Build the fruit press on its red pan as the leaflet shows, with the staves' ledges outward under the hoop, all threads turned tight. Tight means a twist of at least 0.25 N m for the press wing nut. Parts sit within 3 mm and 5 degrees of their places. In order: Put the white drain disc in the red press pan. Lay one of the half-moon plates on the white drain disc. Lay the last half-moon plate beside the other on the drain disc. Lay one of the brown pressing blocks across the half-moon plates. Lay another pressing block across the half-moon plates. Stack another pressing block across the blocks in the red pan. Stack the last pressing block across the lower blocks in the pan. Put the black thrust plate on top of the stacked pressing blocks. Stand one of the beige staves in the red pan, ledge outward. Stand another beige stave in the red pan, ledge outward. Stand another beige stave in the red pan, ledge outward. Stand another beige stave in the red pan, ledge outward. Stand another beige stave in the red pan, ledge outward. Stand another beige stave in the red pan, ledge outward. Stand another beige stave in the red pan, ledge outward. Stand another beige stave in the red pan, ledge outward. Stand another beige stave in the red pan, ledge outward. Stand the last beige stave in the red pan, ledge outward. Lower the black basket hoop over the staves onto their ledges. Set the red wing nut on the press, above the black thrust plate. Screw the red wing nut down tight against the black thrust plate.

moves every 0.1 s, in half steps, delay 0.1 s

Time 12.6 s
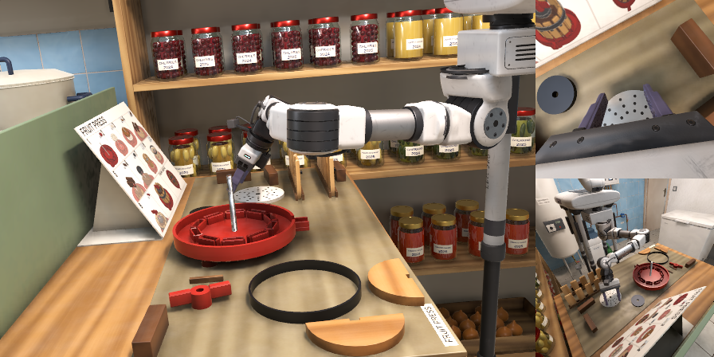C515 R473600583452584526539494592063e519547477

R525502471504550505500
R519500477504536505500
R516500482502522504500
R509500489502510501500
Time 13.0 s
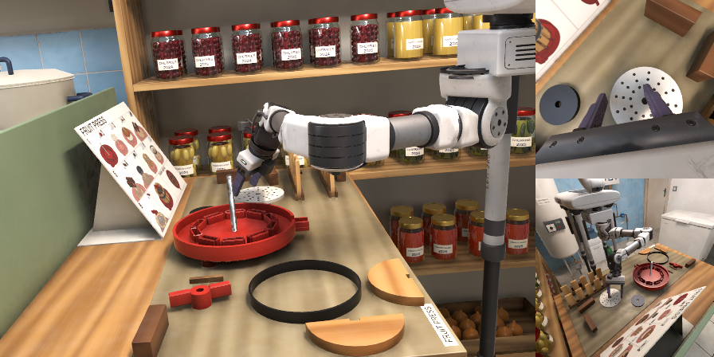C515 R478600577460582542566494575063e526550465

hold
hold
hold
hold
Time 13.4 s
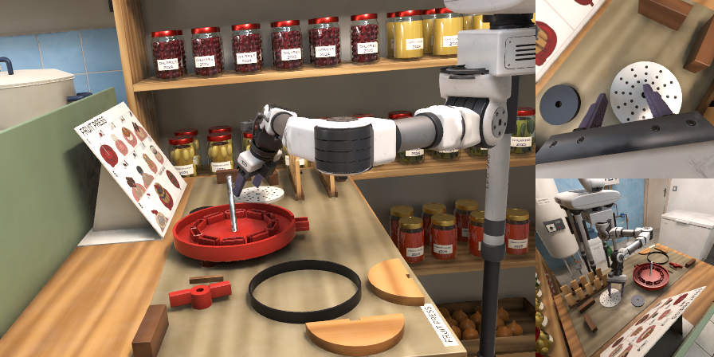C515 R478600576461582543568494573063e527550464

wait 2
R498514499
R497524501
R497528501
R500524500
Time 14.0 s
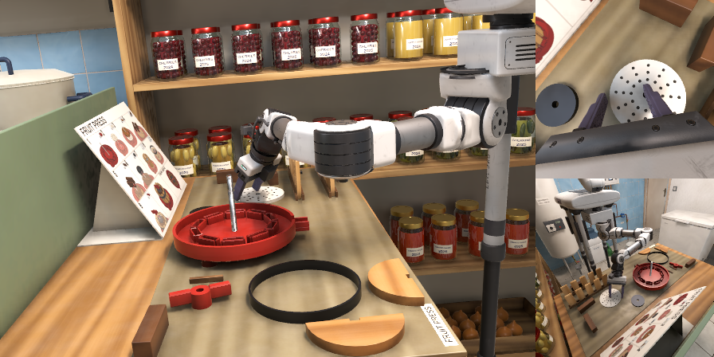C515 R478604577461582543568494573063e526553464

R504516498
R505510496498500499494
hold
hold
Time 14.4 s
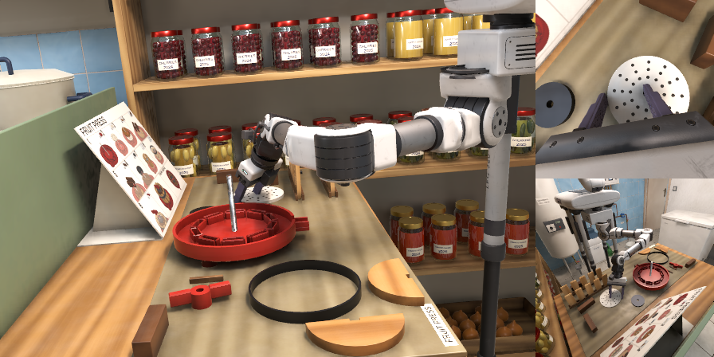C515 R478605576461581543568494573063e527553464

hold
hold
R499508497498500499494
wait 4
R499478497
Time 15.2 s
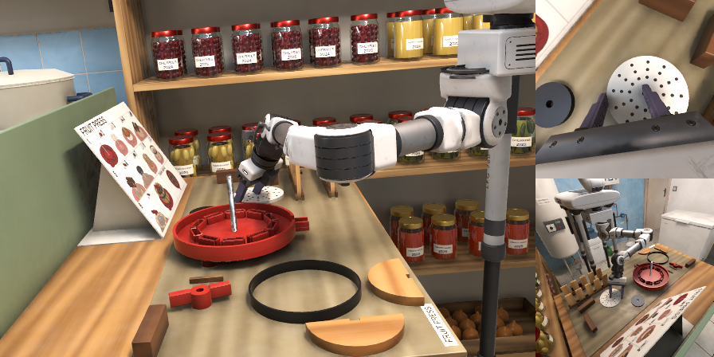C515 R479605576461581543568494573060e527553464

R501450494499496497500
R502428485497482493504
R504422472495466490500
R505418451493450489500
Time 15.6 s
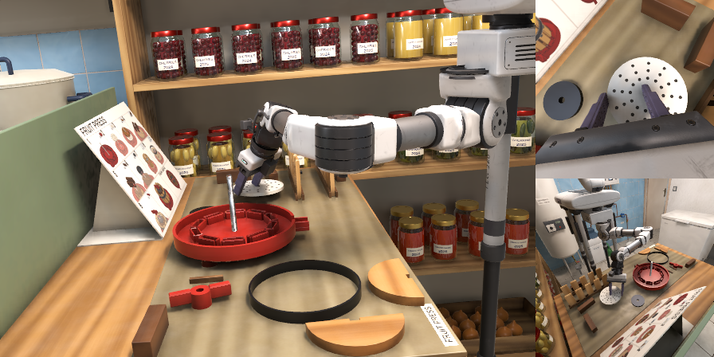C515 R479595574460583538561493579059e527544464

R507418433491438487500
R509422418492432490500
R511428408494430494500
R510436398496430500500
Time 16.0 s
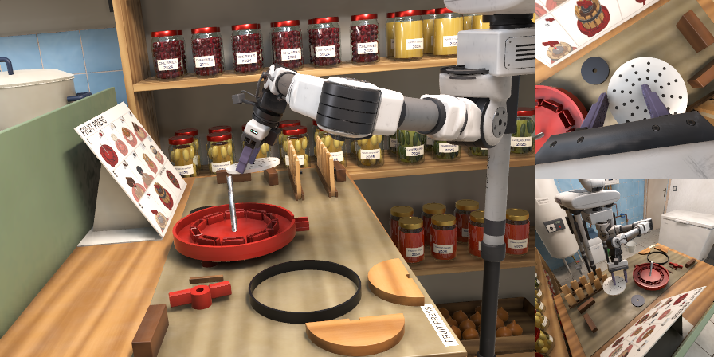C515 R480578559455588515521494598058e532529462

R509440395495430504500e534464476
R511448396495432508500e532476475
R512458399495436511500e538472474
R511468408496446514500e542468474
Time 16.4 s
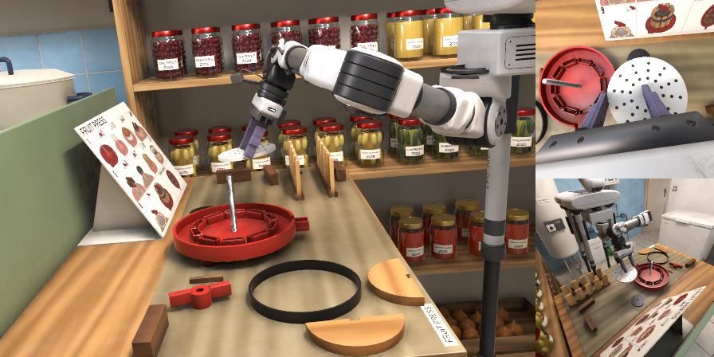C515 R482566538450586489472496596058e540522457

R508478420499458513500e538480474
R507494436499474509500
R505506451500486504500
R504506472
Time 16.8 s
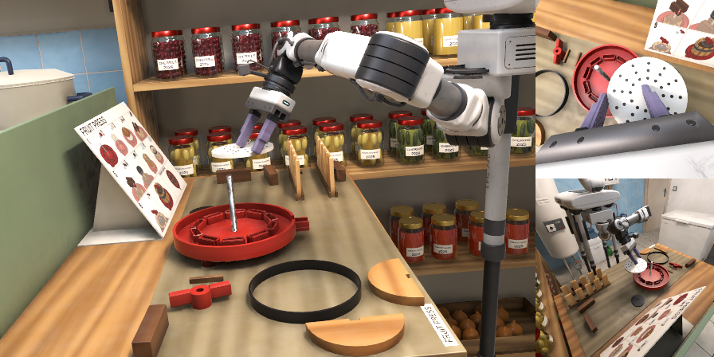C515 R484563522449582475448494585058e547519452

hold
R500500500
hold
hold
hold
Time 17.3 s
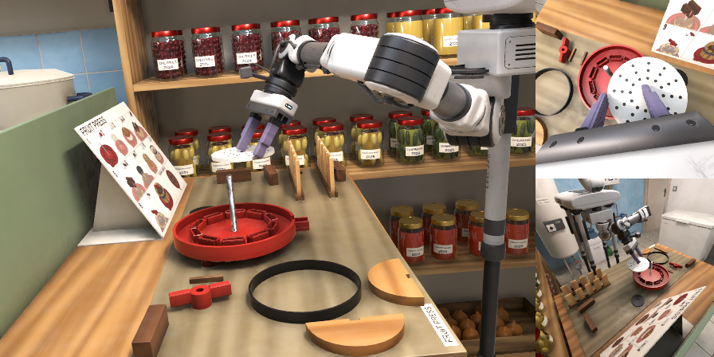C515 R484563520449582474447494585058e548520451

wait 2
R493500477502500501507
R488502452
R482502434503500502500
R481502429503502502500
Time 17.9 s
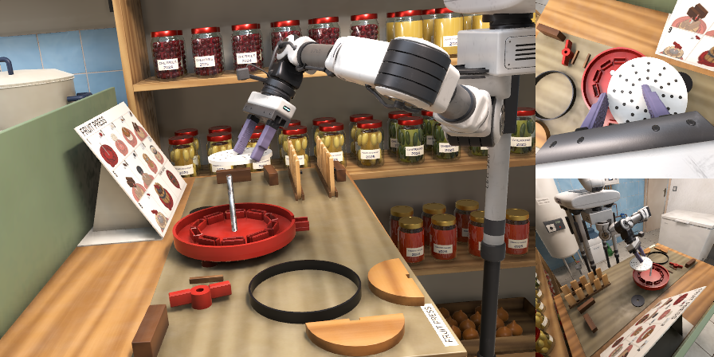C515 R482564511448582475447493585058e553523445

R481502429503502502500
R481502432
R485508448501500503500
R491514466501500503500
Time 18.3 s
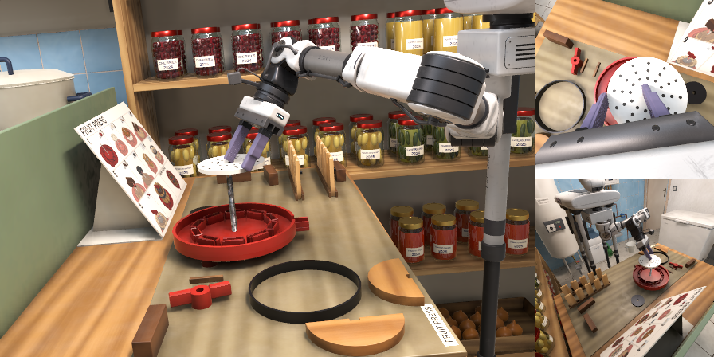C515 R478565498447581477448491585059e562528438

R496514483
R499510494
R500508500
R501510503
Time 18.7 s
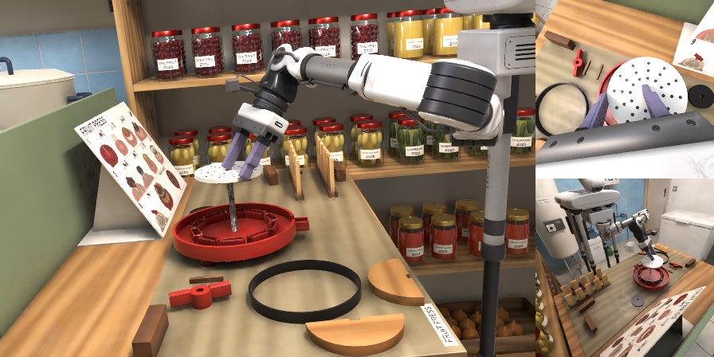C515 R478567495446581477448490585059e563529437

R501508503
R499506502
R498504503
R497502505
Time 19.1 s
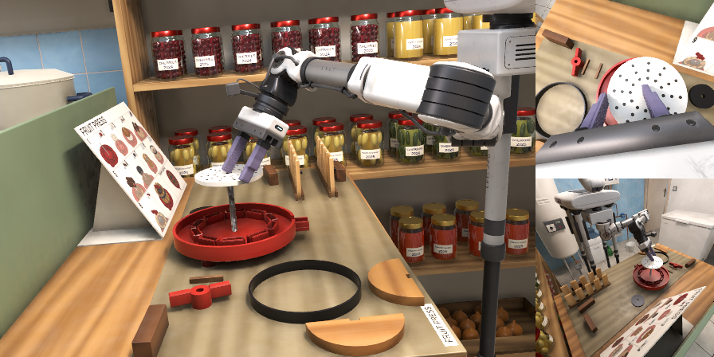C515 R478569496446581477448490585059e563530437

hold
hold
R497498505505500503508
R497498505508500505500
R497496505514502509500
